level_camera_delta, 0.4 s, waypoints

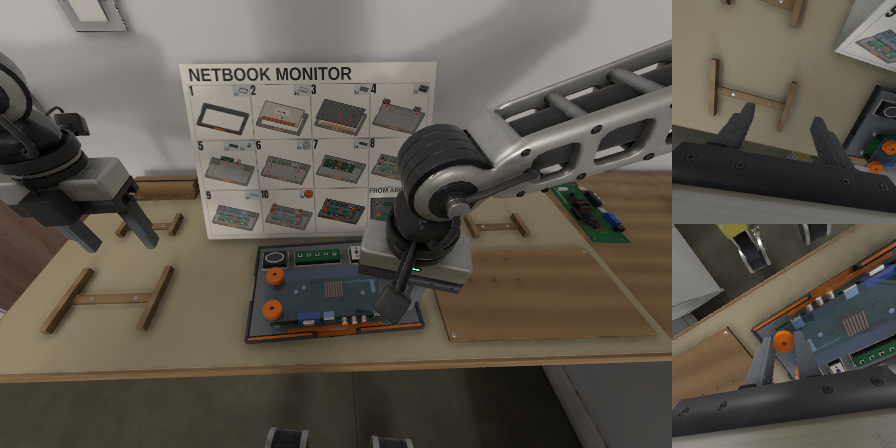R 85 338 177, 0 100 1, -97 0 24, 24. L -305 292 240, 0 100 0, 100 0 8, 70. Base. Head 4 47. Camera 1256, 0 73 68, 100 0 0

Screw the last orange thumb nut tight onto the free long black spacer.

R500500499500502500515 L500500500 B500500500
